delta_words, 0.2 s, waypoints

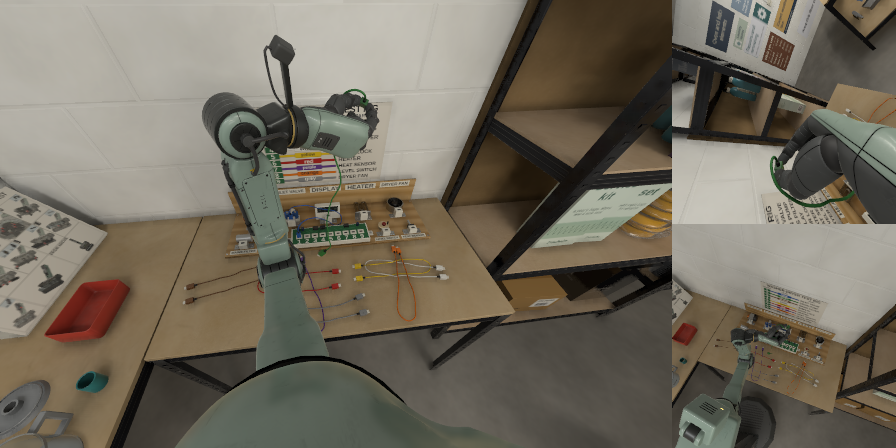R 52 158 489, 36 -8 93, 82 51 -27, 1, tips 17 43 147, 21 71 150, 8 54 76, -14 51 68. Base. Head -17 46. Camera 1547, 0 72 70, 100 0 0

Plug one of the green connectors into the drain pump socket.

R left 47 down 69 near 7 tipnear 4 ccw 5 tipright 1 close 1t504522492i504478491m500500500r500499501 B500500500 E501503
